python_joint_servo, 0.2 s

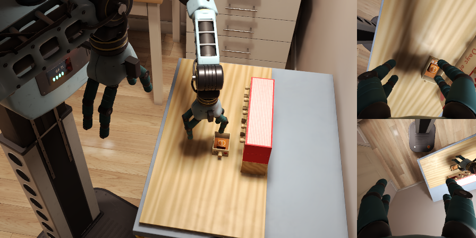R joints 132 37 -93 113 130 -98 -13, 335 -93 1312, 0 0 -100, 0 100 0, 112, tips 19 -66 131, 19 66 131, -19 66 131, -19 -66 131. L joints 34 65 -69 120 -124 79 101, 330 260 893, -5 5 -100, 70 72 0, 80, tips 19 49 131, 19 -48 131, -19 -48 131, -19 48 131. Torso joints 830. Base. Camera 718 -492 1873, -36 56 -74, 85 53 -1
right.servo_j([2.299, 0.654, -1.615, 1.966, 2.262, -1.710, -0.222])
right.gripper.move(0.112)
right.move_thumb(0.019, -0.066, 0.131)
right.move_index(0.019, 0.066, 0.131)
right.move_middle(-0.019, 0.066, 0.131)
right.move_ring(-0.019, -0.066, 0.131)
left.servo_j([0.591, 1.133, -1.200, 2.097, -2.169, 1.385, 1.763])
left.gripper.move(0.080)
left.move_thumb(0.019, 0.049, 0.131)
left.move_index(0.019, -0.048, 0.131)
left.move_middle(-0.019, -0.048, 0.131)
left.move_ring(-0.019, 0.048, 0.131)
torso.move(0.830)
base.move(0.000, 0.000, 0.000)

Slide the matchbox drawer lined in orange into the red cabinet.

right.servo_j([2.299, 0.653, -1.616, 1.965, 2.261, -1.710, -0.223])
left.servo_j([0.544, 1.107, -1.134, 2.033, -2.151, 1.352, 2.152])
left.gripper.move(0.081)
